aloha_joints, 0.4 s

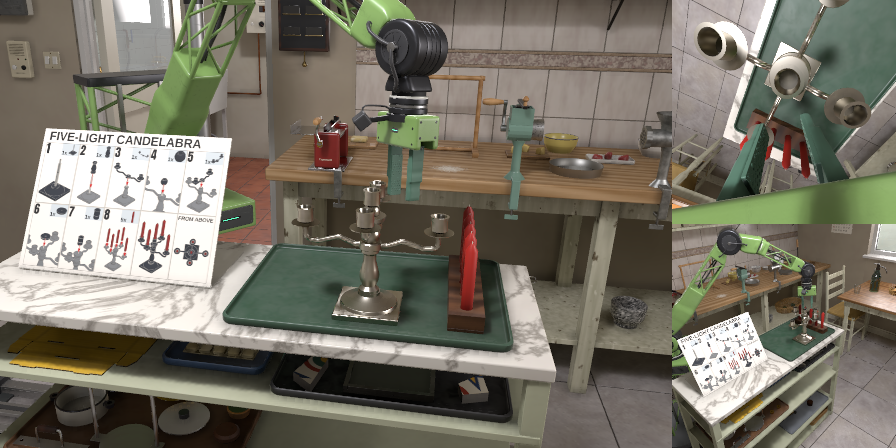R joints -4 35 84 -5 59 -73, 929 43 213, 5 -7 -100, -98 19 -7, 42. Torso joints 572. Base. Camera 1585 -669 511, -71 61 -34, 65 76 1
[-0.070, 0.606, 1.462, -0.087, 1.026, -1.268, 0.40, 0.572, 0.000, 0.000, 0.000]

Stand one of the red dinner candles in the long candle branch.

[-0.121, 0.616, 1.463, -0.200, 0.963, -1.397, 0.40, 0.572, 0.000, 0.000, 0.000]
